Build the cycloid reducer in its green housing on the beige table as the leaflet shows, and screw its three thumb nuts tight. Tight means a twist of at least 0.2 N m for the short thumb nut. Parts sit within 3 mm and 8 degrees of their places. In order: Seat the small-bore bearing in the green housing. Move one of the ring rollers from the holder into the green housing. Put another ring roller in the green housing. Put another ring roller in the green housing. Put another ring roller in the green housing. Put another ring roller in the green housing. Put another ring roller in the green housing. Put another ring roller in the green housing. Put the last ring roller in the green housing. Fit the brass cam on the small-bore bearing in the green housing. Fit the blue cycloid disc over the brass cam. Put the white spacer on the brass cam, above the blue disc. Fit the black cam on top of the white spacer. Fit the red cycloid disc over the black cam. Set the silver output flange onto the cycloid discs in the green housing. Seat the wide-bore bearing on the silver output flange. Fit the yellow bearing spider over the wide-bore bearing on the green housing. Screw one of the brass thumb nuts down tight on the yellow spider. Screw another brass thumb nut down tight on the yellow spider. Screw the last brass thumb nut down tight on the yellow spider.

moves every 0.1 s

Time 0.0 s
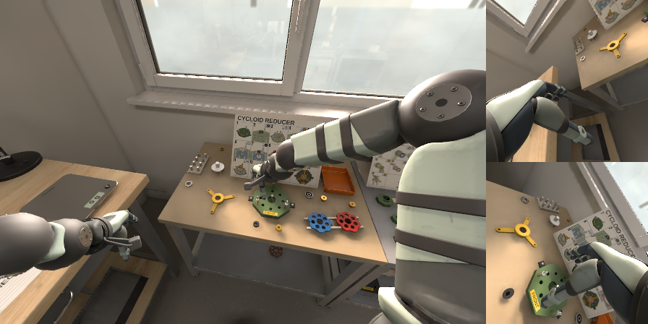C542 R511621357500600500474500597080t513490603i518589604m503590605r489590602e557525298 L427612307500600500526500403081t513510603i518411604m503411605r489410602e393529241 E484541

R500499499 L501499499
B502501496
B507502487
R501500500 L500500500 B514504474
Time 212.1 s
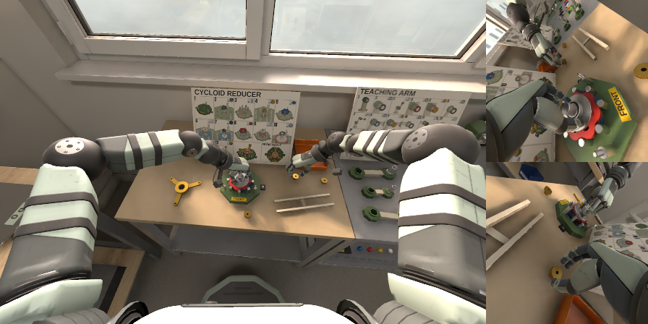C552 R551653355500600500400500509030t513518605i520561605m505561605r492534556e581559301 L496645346500600502406501466024t513486605i512436606m506462553r492464547e417570304 E500552

Lm500501506r500501504
Lm500501506r500501504
L500498499m500500505r500501504
L500494499m500500504r500501504
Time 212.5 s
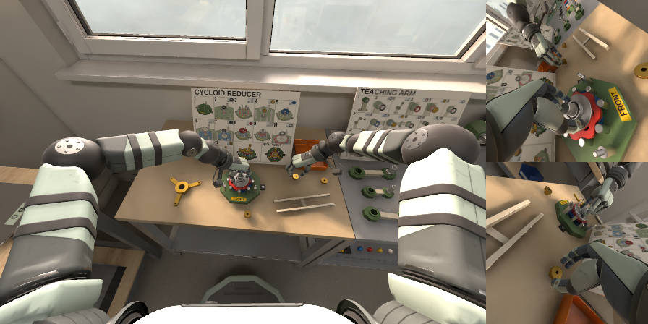C552 R551653355500600500400500509030t513518605i520561605m505561605r492534556e581559301 L496645346500600502406501466027t513488605i512434606m506463560r492465552e417570304 E500552

L500491499r500501504
L499491499
L499494498
hold
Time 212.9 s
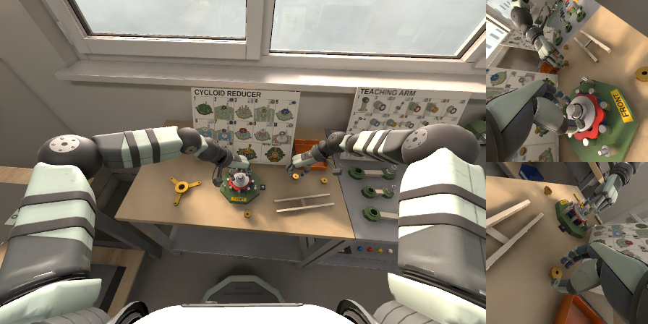C552 R551653355500600500400500509030t513518605i520561605m505561605r492534556e581559302 L496642346500600502406501466027t513488605i512434606m506463562r492466555e417568304 E500552

L500499499
Lt499499500
hold
L498496499t499502500i500498500
L493488499500499500500t500505500i500495500
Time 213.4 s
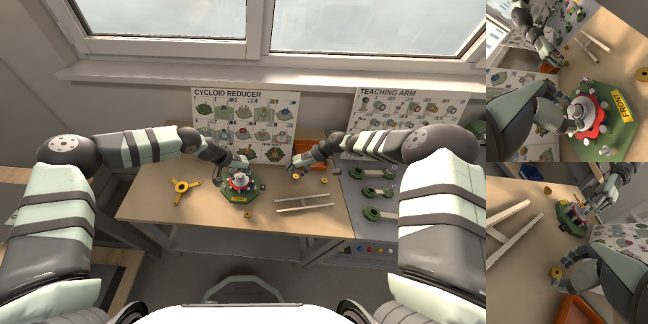C552 R551654355500600500400500509030t513518605i520561605m505561605r492534556e581559301 L496641346500600502406501466027t512488605i512433606m506463562r492466555e417567304 E500552

L484482498500496500500t500509500i500491500
L469483498500492500500e473495487
L456490497500488499500
L450498496499487499500
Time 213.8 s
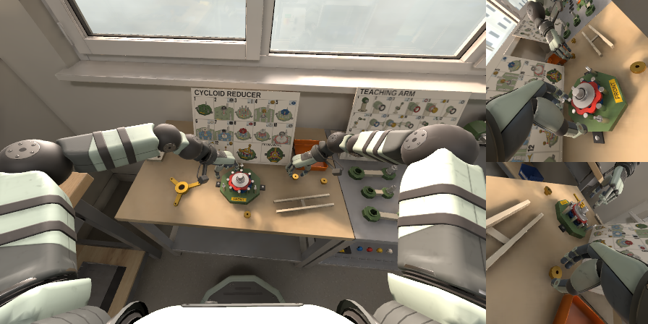C552 R551654355500600500400500509030t513518605i520561605m505561605r492534556e581560302 L482636345500600502411501454039t512496605i512425606m506463562r492466555e406565299 E500552

L448504496499487500500
L449508497499486500500
L450511497500486500500
L451513497500487500500
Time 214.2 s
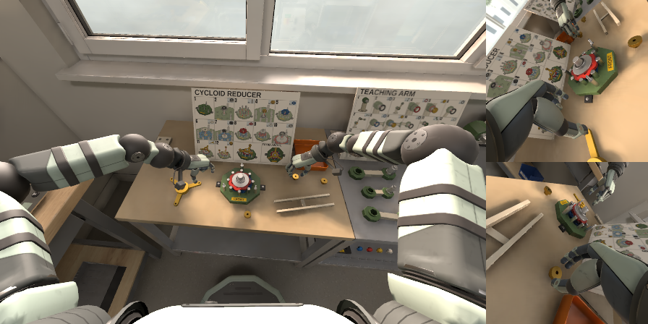C552 R551654355500600500400500509030t513518605i520561605m505561605r492534556e581560302 L460640345500600502422501437040t512497605i512425606m506463562r492466555e392567288 E500552

L453515496500487500500e476512475
L455517497499487500500e481514478
L460518497499489500500
L469518498500493500500
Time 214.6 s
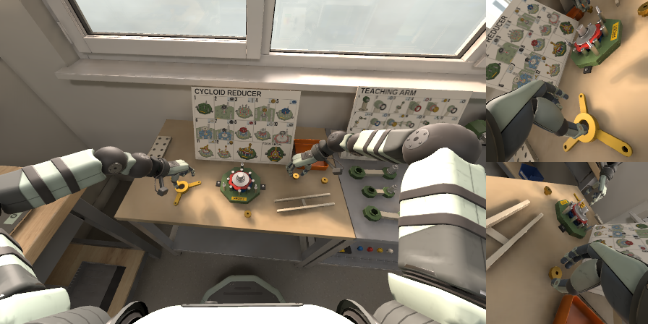C552 R552653355500600500400500509030t513518605i520561605m505561605r492534556e581559302 L442646344501600501434501425040t512497605i512425606m506463562r492466555e384570278 E500552

L478517498500496500500
L488514498
L496510499
L500505499
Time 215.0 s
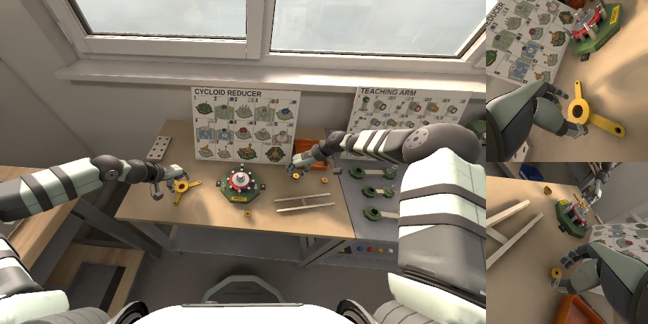C552 R552653355500600500400500509030t513518605i520561605m505561605r492534556e581559302 L438652344501600500436501423040t512497605i512425606m506463562r492466555e382573276 E500552

hold
hold
L500499499
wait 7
L501499499
hold
hold
L501505500
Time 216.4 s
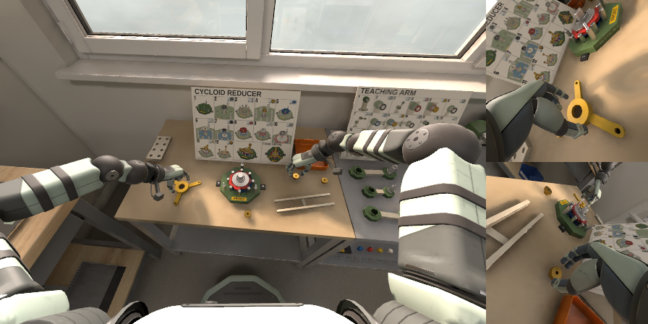C552 R552653355500600500400500509030t513518605i520561605m505561605r492534556e581559302 L438652344501600500436501423040t512497605i512425606m506463562r492466555e382573276 E500552

L501511501501500500500
L501512500
L501509499
hold
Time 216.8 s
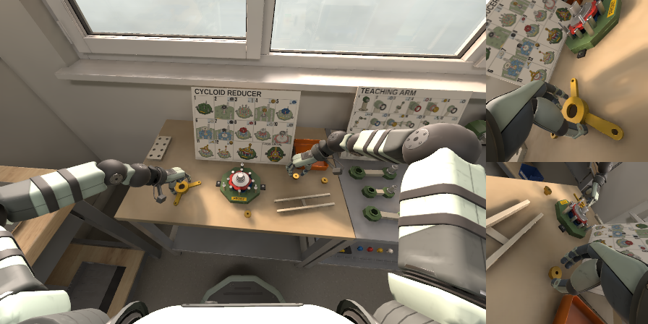C552 R552653355500600500400500509030t513518605i520561605m505561605r492534556e581559301 L438657344501600501436501423040t512497605i512425606m506463562r492466555e383575277 E500552

L500501499
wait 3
Lt500497500i500503500
hold
Lt500497500
Lt500497500i500503500
hold
Lt500502500i500503500
Li500503500
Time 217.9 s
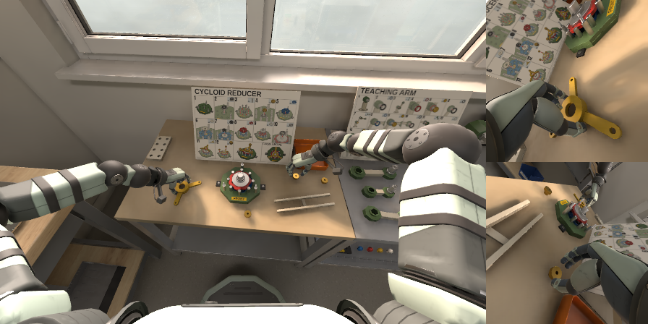C552 R552653355500600500400500509030t513518605i520561605m505561605r492534556e581559302 L438657344501600501436501423035t512495605i512430606m506463562r492466555e383575277 E500552

hold
Li500499500
Lt501494500i501505499r500500499
Lt501486499i501512498m500500497r500500497
Lt501482498i501517497
Li501515498
L501497499t501481498i502518497m500500497r500500498
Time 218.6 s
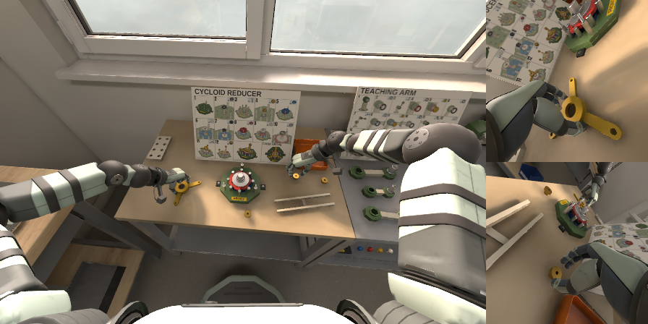C552 R552653355500600500400500509030t513518605i520561605m505561605r492534556e581559302 L438657344501600501436501423031t513492605i512433605m506463559r492466553e383575277 E500552

L504487499500502500500r500500498
L508475500500505500500m500500497r500500498
L518468501500511500500m500500497r500500498
L528469500500517500500
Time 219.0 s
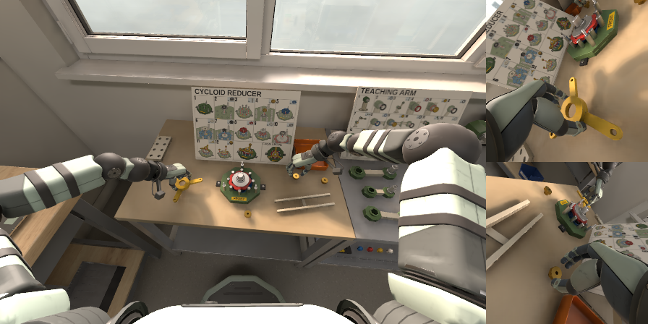C552 R552653355500600500400500509030t513518605i520561605m505561605r492534556e581559302 L442649344501600501430501429031t513492605i513433605m506463556r492466550e383571278 E500552

L534472501500519500500m500500498r500500498e515489519
L537475501500520500500
L539479501500520500500
L540480501500519500500m500499499r500499499
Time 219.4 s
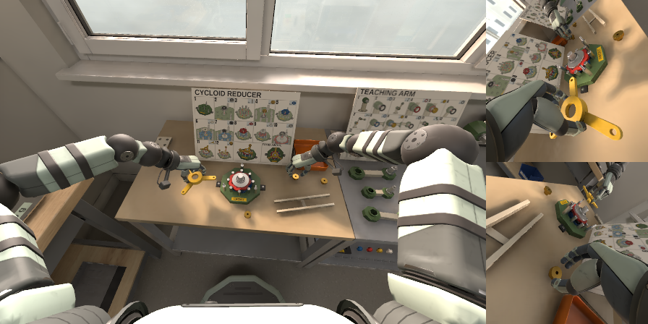C552 R552654355500600500400500509030t513518605i520561605m505561605r492534556e581560302 L457640345501600501413501452031t513492605i513433605m506463554r492466549e390567286 E500552

L541482501500519500500
L541484501500519500500
L542487501500520500500
L542489501500519500500m500500499r500499499e537497524
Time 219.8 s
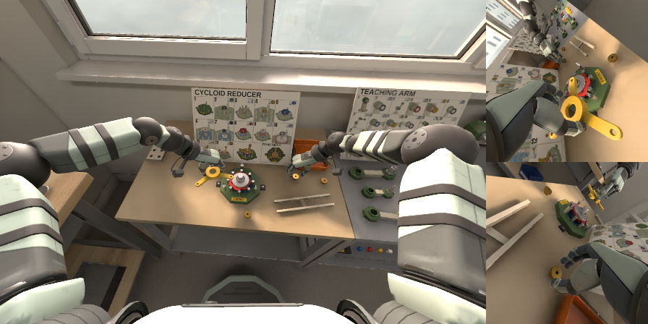C552 R552654355500600500400500509030t513518605i520561605m505561605r492534556e581560302 L474633345501600500402501478032t513492605i513433605m506462553r492465548e403562296 E500552

L542492501500519499500
L542497501500519499500
L537504501501515500500
L531511500501511500500
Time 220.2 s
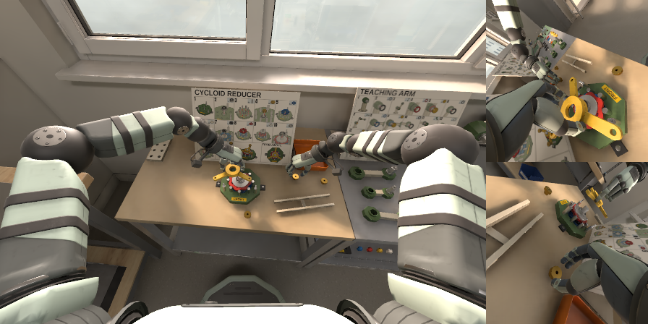C552 R551654355500600500400500509030t513518605i520561605m505561605r492534556e580560301 L491632346501600500400501504032t513492605i513433605m506462552r492464547e419562304 E500552

L518514499500506500500
L507512499
L500507499
hold
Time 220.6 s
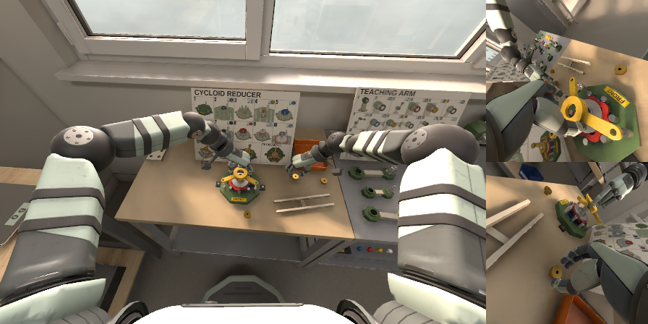C552 R551654355500600500400500509030t513518605i520561605m505561605r492534556e580560301 L496638346501600500400501509032t513492605i513433605m506462552r492464547e424564306 E500552

hold
hold
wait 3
L498499499
hold
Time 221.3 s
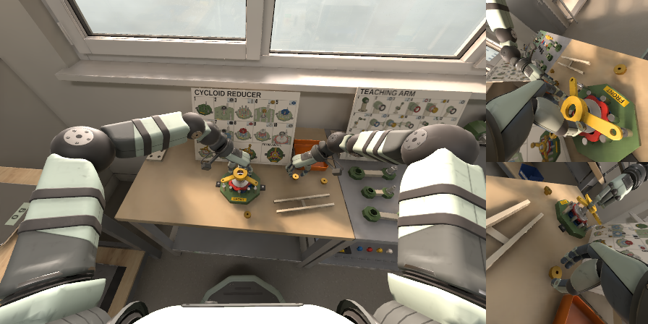C552 R551654355500600500400500509030t513518605i520561605m505561605r492534556e581560301 L496638346501600500400501509032t513492605i513433605m506462552r492464547e424564306 E500552

hold
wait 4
L500500499
L500502498501500500500
L500504498
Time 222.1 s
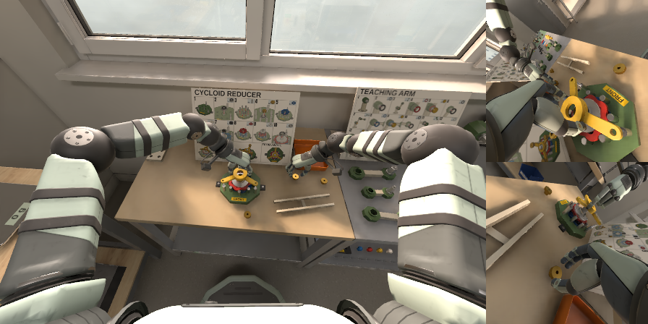C552 R551654355500600500400500509030t513518605i520561605m505561605r492534556e581560301 L496639346501600501400501509032t513492605i513433605m506462552r492464547e424565306 E500552

L500505498501499500500
L500504498
L499502498
L499501499
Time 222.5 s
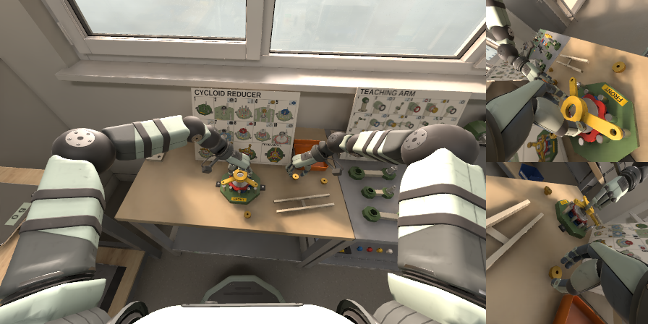C552 R551654355500600500400500509030t513518605i520561605m505561605r492534556e581560301 L496640346501600501400501508032t513492605i513433605m506462552r492464547e424566306 E500552

L499502499
L500503499
L500503499
L499503499
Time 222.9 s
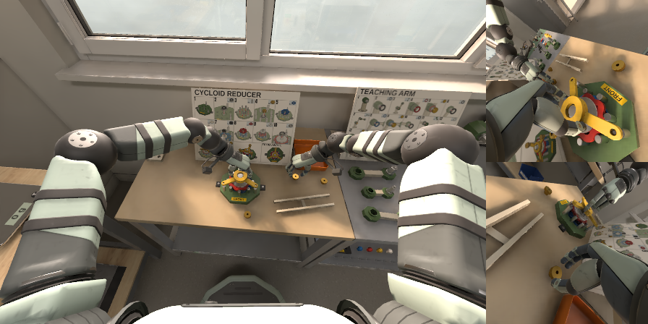C552 R551654355500600500400500509030t513518605i520561605m505561605r492534556e581560301 L496642346501600501400501508032t513492605i513433605m506462552r492464547e424566306 E500552

L499504499
L499504499
L500504499
L500504499
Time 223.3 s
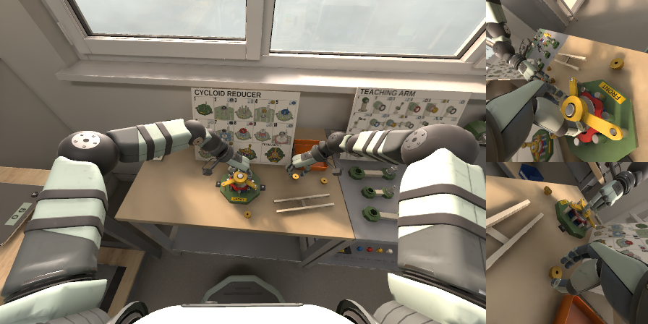C552 R551654355500600500400500509030t513518605i520561605m505561605r492534556e581560301 L496644346501600501400501508032t513492605i513433605m506462552r492464547e424567306 E500552

L500504498
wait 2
L499499499
hold
Lt501484498i501515498
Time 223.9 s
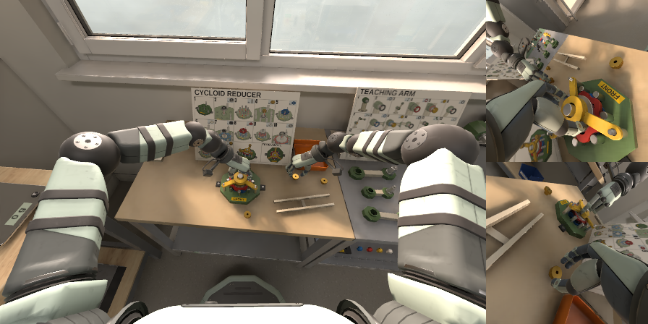C552 R551654355500600500400500509030t513518605i520561605m505561605r492534556e581560301 L496645346501600501400501508032t513492605i513433605m506462552r492464547e424568307 E500552

R499503499 Lt500493500i500506500
R499508498 Lt500501500i500499500
R499510498
R500508499 Lt500501500
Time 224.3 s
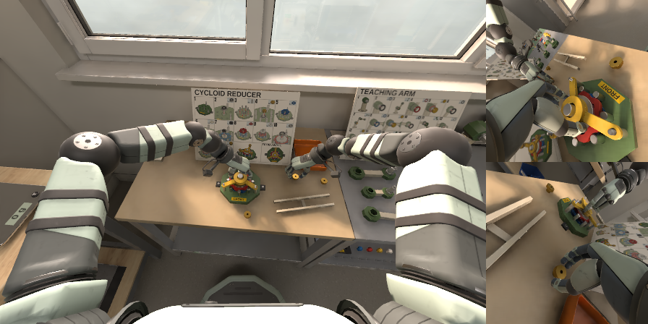C552 R551657355500600500400500509030t513518605i520561605m505561605r492534556e580562302 L496645346501600501400501508034t513494605i513431605m506462552r492464547e424568307 E500552

R500504499 Lt500501500i501500500
Lt500502500i500498500
Lt500505500i500496500
R499499499 Lt500503500
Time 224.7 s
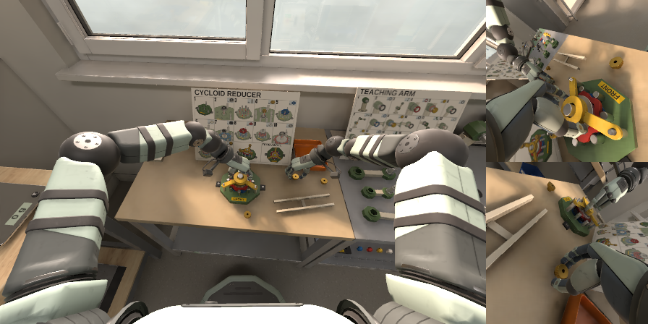C552 R551658355500600500400500509030t513518605i520561605m505561605r492534556e580563302 L496645346501600501400501508039t513497605i513428605m506462552r492464547e424568307 E500552

Rt500501500m500499500 Lt500501500i500496500m500501504r500501503
Rt500505500i500496500m500496500 L500493499t500499500m500502506r500501504
Rm500495500 L500484498m500501507r500500505
Rt500505500i500495500m500495500 L501480489501497500500t500499500m500500505r500501505
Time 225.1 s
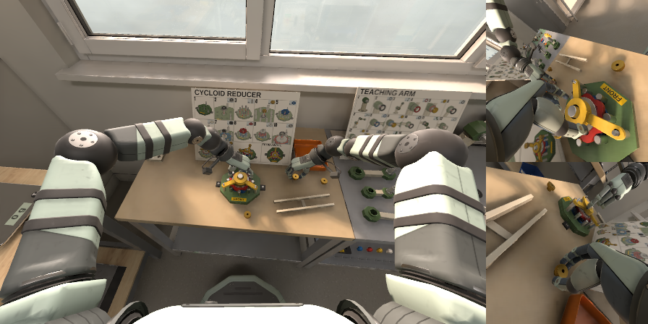C552 R551658355500600500400500509023t513522605i520558605m505557605r492534556e580563302 L497641345501600502400501508039t513497605i513426605m506464559r492465551e424566306 E500552

Rt500504500i500495500m500495500 L504483476500493500500m500499504r500501504e482495494
Rt500499500i500495500m500497500 L506493462499489500500r500501503e479503493
Rt500503499i500499499m500499499r500500499 L508505454499486500500
Rt500508498i500499499m500498499r500500498 L509515452500485500500
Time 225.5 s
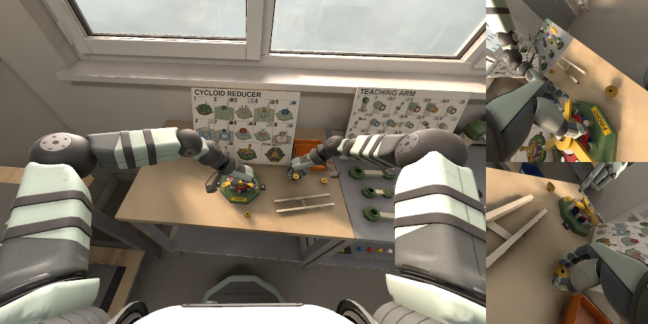C552 R551658355500600500400500509021t513521605i520555605m505555605r492534555e580563302 L500640330501600501400501491039t513496605i513425605m506463562r492466555e416566304 E500552

Rt501514496i500498499m500497498r500500497 L509520454500485500500
Rt501512497i499496499m500496498 L507522463499488500500
Ri499494499m500494498r500500498 L505522473499492499500
R492493500r500500498 L503519484500496500500e502518502
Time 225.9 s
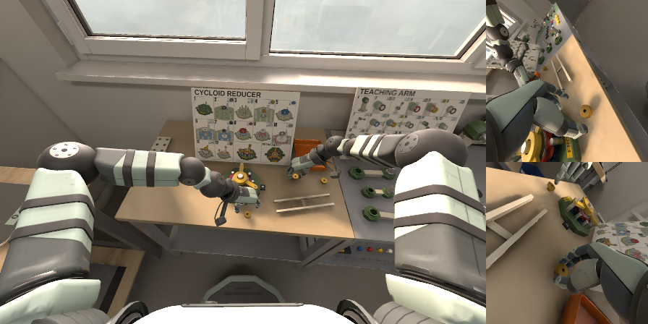C552 R551658355500600500400500509019t513524604i520556605m505556605r492534553e580563303 L502649316501600500403501475039t513496605i513425605m506463562r492466555e414571303 E500552

R483486501r500500498 L500515492500498500500
R468479503r500500498 L499508497
R457477505
R450476506r500500498
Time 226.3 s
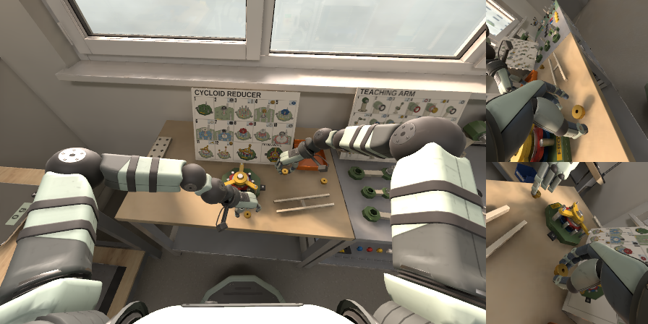C552 R537650357500600500400500509019t513524604i520556605m505555605r492534550e575557304 L502652315501600500403501474039t513496605i513425605m506463562r492466555e414576304 E500552

R449477506
R448477506
R448479505r500501498
R449480506
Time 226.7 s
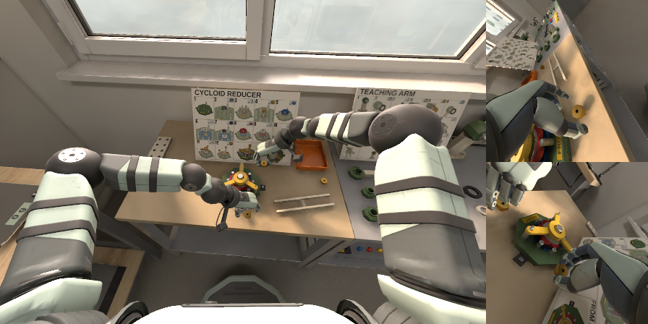C552 R515641360500600500400500509019t513524604i520556605m505555605r492534548e563552305 L502652315501600500403501474039t513496605i513425605m506463562r492466555e414575303 E500552

R451483506
R456488505
R463493504r500501499
R477501502
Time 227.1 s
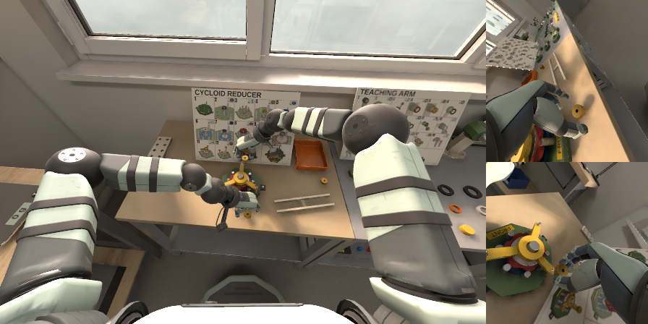C552 R498637362500600500400500509019t513524604i520556605m505555605r492535547e552553307 L502652315501600500403501474039t513496605i513425605m506463562r492466555e415575303 E500552

R489507500
R497506499
R499502499
hold
hold
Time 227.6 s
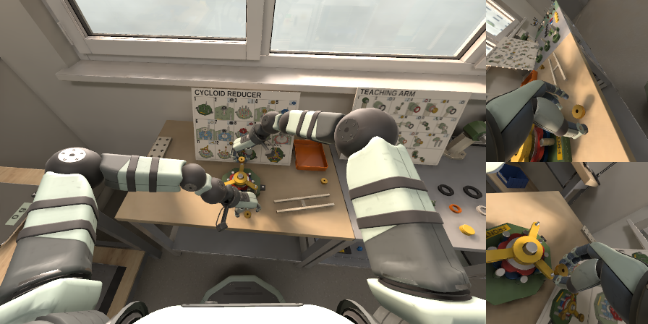C552 R496639363500600500400500509019t513524604i520556605m505555605r492536547e550556307 L502652315501600500403501474039t513496605i513425605m506463562r492466555e415575303 E500552

hold
R501499499
R502499499 L501500499
R502499499
R502499499 L501500499
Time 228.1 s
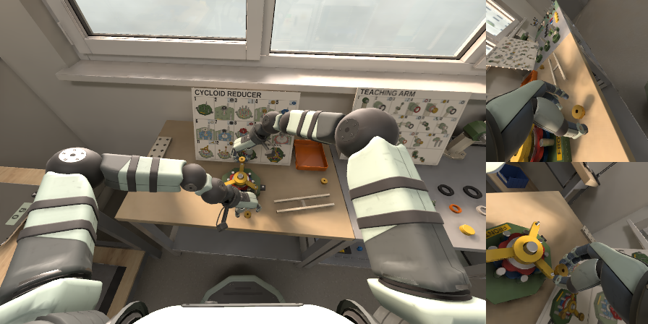C552 R496639363500600500400500509019t513524604i520556605m505555605r492536547e550556307 L503653315501600500403501474039t513496605i513425605m506463562r492466555e415576304 E500552

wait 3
Lm499500501
Lt500502500i501496500m499500507
Lt500507500i503491500m499495523
Lt500512499i505488499m499472538
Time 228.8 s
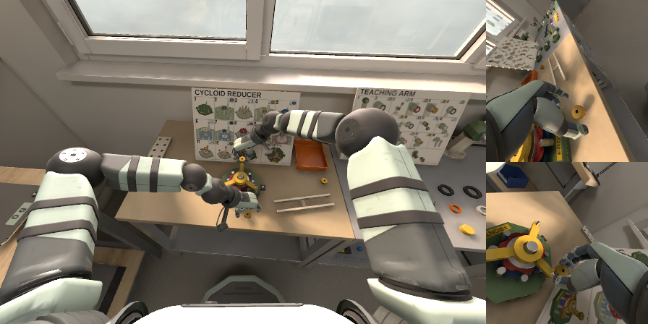C552 R497639363500600500400500509019t513524604i520556605m505555605r492536547e550556307 L503653315501600500403501474043t513499605i514421605m504464571r492466555e415576304 E500552

Lt500512499i505490499m501452535
Li502495499m503454519
Li502498500m500471504
Lm500488500
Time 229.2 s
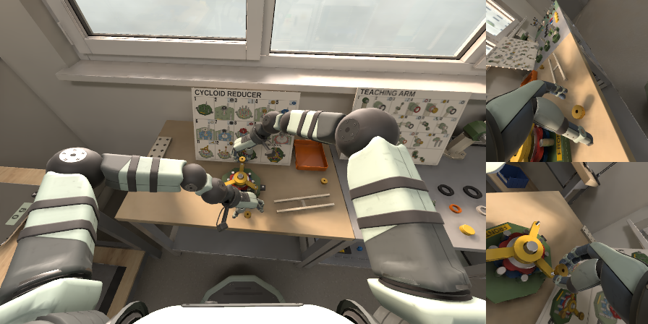C552 R497639363500600500400500509019t513524604i520556605m505555605r492536547e550556307 L503653315501600500403501474081t513510603i519411604m506415605r492466555e415576304 E500552

hold
hold
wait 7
R500500499 Lt500494501i500504501m500502499
R500501499 Lt500490501i500507501m500505499
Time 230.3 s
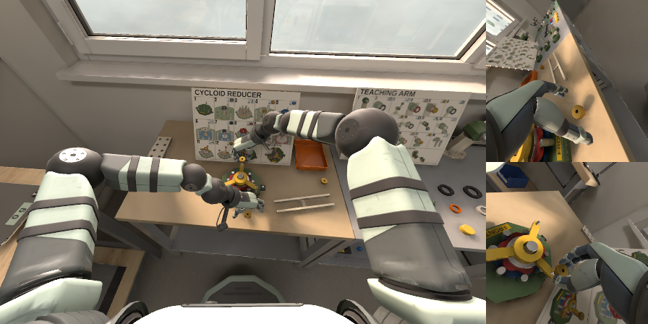C552 R497639363500600500400500509019t513524604i520556605m505555605r492536547e550556307 L503653315501600500403501474081t513507604i520413605m506412605r492466555e415576304 E500552

R500503499499500500500 Lt500488501i500510501m500508500
Lt500488500i500510500m500510500
R500502499 Lt500489500i500510500m500511500
R500501499 Lt500489500i500510500m500511500
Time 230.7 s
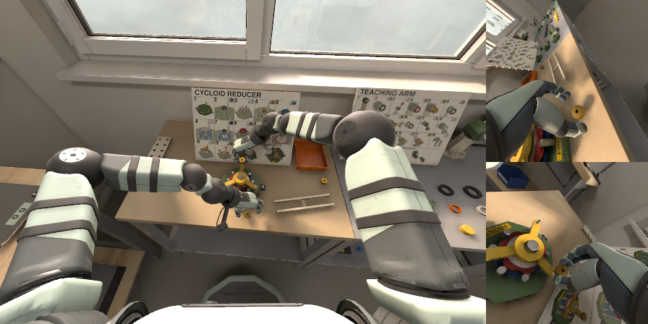C552 R496641363500600499400500509019t513524604i520556605m505555605r492536547e550557308 L503653315501600500403501474055t513493604i520426606m506424605r492466555e415576304 E500552

R500502498 Li500511500m500511500
R500502499 Lt500493500i500511500m500511500
R500504499 Li500504500m500510500
Lt500497500i500504500m500505500
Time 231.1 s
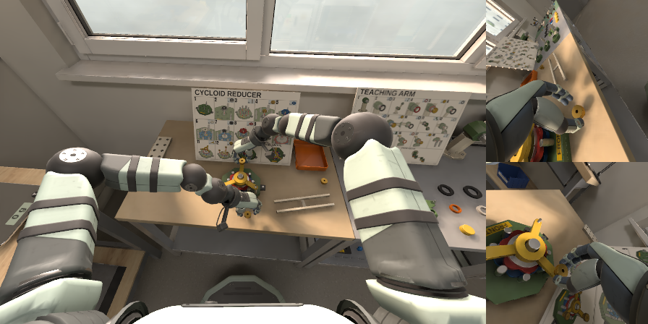C552 R496642363500600499400500509019t513524604i520555605m505555605r492536547e550558308 L503653315501600500403501474036t513485604i520437606m505437605r492466555e415576304 E500552

Lt500497500m500504500
Li500504500m500501500
Lt499500500i500501500m500501500
R501500498500499500500t501508498i499496499m500496499 Lt500499500i500501500
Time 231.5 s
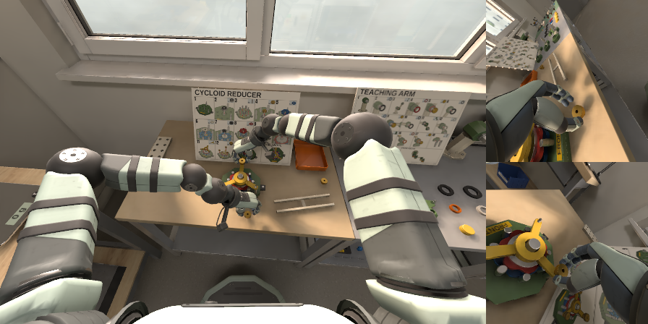C552 R496642363500600499400500509019t513524604i520555605m505555605r492536547e550558308 L503653315501600500403501474032t512483604i520440606m505439605r492466555e415576304 E500552

R502499498501495500500t500503500i500499500m500499500 Li500499500
R503499500501492500500t500499500i500501500m500501500
R507499508501494500500
R508499515t500499500
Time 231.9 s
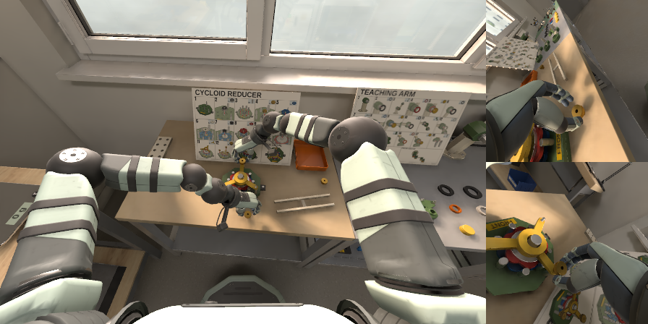C552 R498642365499600500400499501023t513523604i521561606m505556605r492536547e550561309 L503653315501600500403501474031t513483604i520439606m505439605r492466555e415576304 E500552

R501499515t500498500i499499500m500501500
R491500508500500500500t500496500i499498499m500503500
R484500497
R484499487r500499504 L500499499
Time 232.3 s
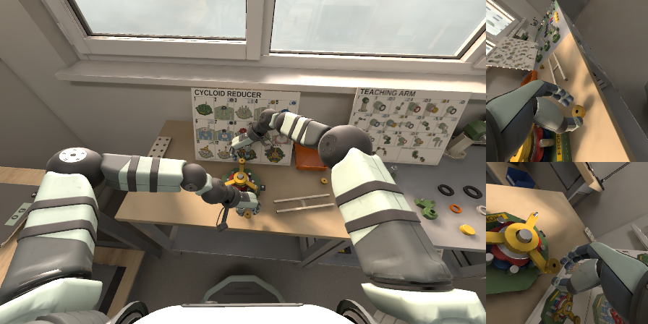C552 R494642367499600500400499501027t513519604i520559605m505559605r492536547e546567309 L503653315501600500403501474031t513483604i520439606m505439605r492466555e415576303 E500552

R490498479m500501500r500498506
R498499475t501500500m500501500r500498506
R505499473t506504500
R510499476t510508500r500500502
